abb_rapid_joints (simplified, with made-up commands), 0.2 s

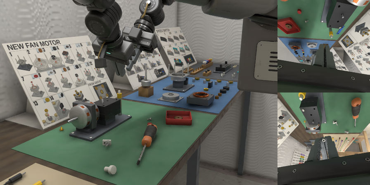R joints 102 28 -100 117 -43 -2 86, 494 -10 196, 15 61 -78, -98 -1 -20, 18. L joints 102 29 -105 117 -39 -3 -95, 496 16 181, 16 -62 -77, 98 0 20, 3. Torso joints 749. Base. Camera 57 739 345, 45 -86 -26, -89 -46 -1
T_ROB_R: MoveAbsJ [101.9,28.4,-100.3,117.2,-43.3,-2.1,85.7], v10, fine, tool0;
T_ROB_R: g_MoveTo 17.5;
T_ROB_L: MoveAbsJ [102.4,28.8,-104.9,117.3,-38.7,-3.4,-95.3], v10, fine, tool0;
T_ROB_L: g_MoveTo 2.6;
Set_torso [748.8];
Set_base [0.0,0.0,0.0];

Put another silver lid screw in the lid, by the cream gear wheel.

T_ROB_R: MoveAbsJ [101.5,27.9,-100.3,116.8,-43.1,-2.5,85.5], v20, fine, tool0;
T_ROB_L: g_MoveTo 0.3;
